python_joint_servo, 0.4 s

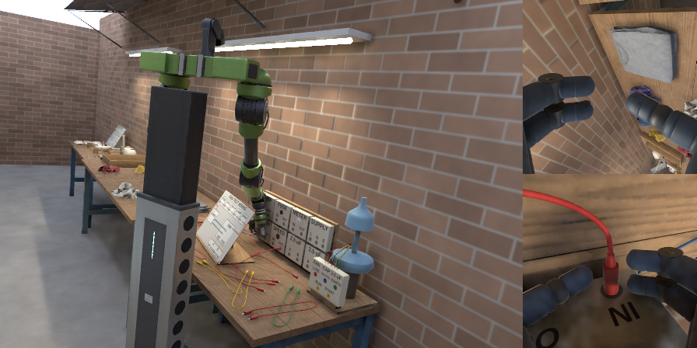R joints -23 26 41 -20 -78 -38, 577 -28 47, 24 27 -93, 31 89 33, 27, tips 0 -23 130, 12 21 131, -12 21 131. L joints 59 -5 140 0 -104 -90, 361 505 417, 75 0 -66, -48 69 -55, 25, tips 0 22 130, 12 -20 130, -12 -20 130. Torso joints 822. Base. Camera -1268 -1111 808, 84 50 -19, 53 -84 13
right.servo_j([-0.398, 0.461, 0.719, -0.345, -1.360, -0.659])
right.gripper.move(0.027)
right.move_thumb(0.000, -0.023, 0.130)
right.move_index(0.012, 0.021, 0.131)
right.move_middle(-0.012, 0.021, 0.131)
left.servo_j([1.024, -0.082, 2.441, 0.005, -1.812, -1.578])
left.gripper.move(0.025)
left.move_thumb(0.000, 0.022, 0.130)
left.move_index(0.012, -0.020, 0.130)
left.move_middle(-0.012, -0.020, 0.130)
torso.move(0.822)
base.move(0.000, 0.000, 0.000)

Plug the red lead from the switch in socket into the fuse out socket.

right.servo_j([-0.415, 0.381, 0.880, -0.336, -1.442, -0.672])
right.gripper.move(0.025)
right.move_thumb(0.000, -0.022, 0.130)
right.move_index(0.012, 0.020, 0.130)
right.move_middle(-0.012, 0.020, 0.131)
left.servo_j([1.023, -0.082, 2.440, 0.004, -1.812, -1.577])
left.move_index(0.012, -0.021, 0.130)
left.move_middle(-0.012, -0.021, 0.130)
